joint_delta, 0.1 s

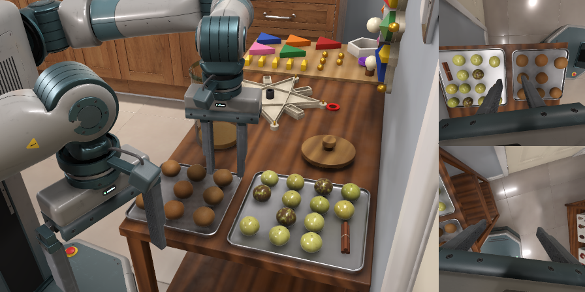R joints 102 41 -86 100 100 -99 77, 605 -221 166, 0 0 -100, -27 -96 0, 128. L joints 95 25 -83 94 96 -99 -6, 617 88 125, -1 0 -100, -97 -24 1, 47. Torso joints 580. Base. Camera 925 -511 636, -39 73 -56, 90 44 -5

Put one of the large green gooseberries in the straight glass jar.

L483455488400467518326500 B500500500
